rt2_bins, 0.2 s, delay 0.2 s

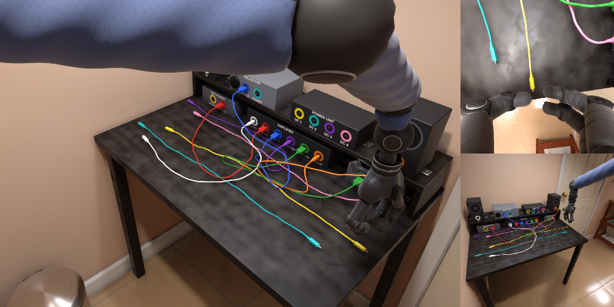R 190 -1073 71, -5 -2 -100, 39 -92 0, 18, tips 0 -21 159, 15 19 160, -15 20 160. Base. Camera -411 -650 775, 80 -10 -60, -12 -99 1

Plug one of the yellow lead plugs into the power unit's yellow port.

0 128 128 128 128 128 128 224 128 128 128 128 128 128 128 128 128 128 128 128
